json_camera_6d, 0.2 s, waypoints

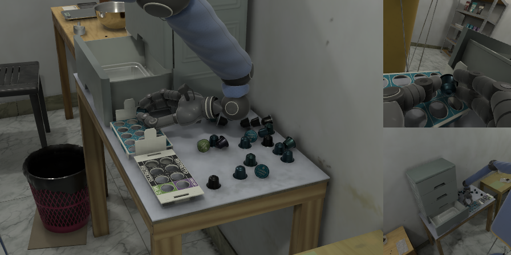R -129 -45 1462, -93 4 37, 24 -69 68, 18, tips 0 -20 176, 15 18 177, -15 23 178. Base. Camera 695, 0 -89 -46
{"arm": {"position": [-0.129, -0.045, 1.462], "rotation": [-0.285, -0.718, -0.635, 0.235, -0.695, 0.680], "gripper": 0.018, "thumb": [0.000, -0.020, 0.176], "index": [0.015, 0.018, 0.177], "middle": [-0.015, 0.023, 0.178]}, "base": [0.000, 0.000, 0.000]}

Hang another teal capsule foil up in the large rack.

{"arm": {"position": [-0.130, -0.042, 1.464], "rotation": [-0.285, -0.720, -0.633, 0.234, -0.693, 0.682], "gripper": 0.003, "thumb": [0.000, -0.017, 0.175], "index": [0.015, 0.018, 0.177], "middle": [-0.015, 0.018, 0.176]}, "base": [0.000, 0.000, 0.001]}
